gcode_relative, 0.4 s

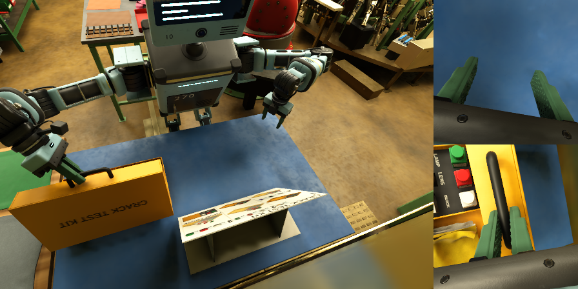R 505 -428 285, 35 41 -84, 93 -2 37, 12. L 352 282 139, -1 0 -100, 87 49 -1, 67. Base. Camera 875 -201 812, -56 24 -80, 33 94 6

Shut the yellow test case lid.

T1 G91 G1 X-48.3 Y0.8 Z-13.8 A0.0 B-2.5 C0.0 S8.8
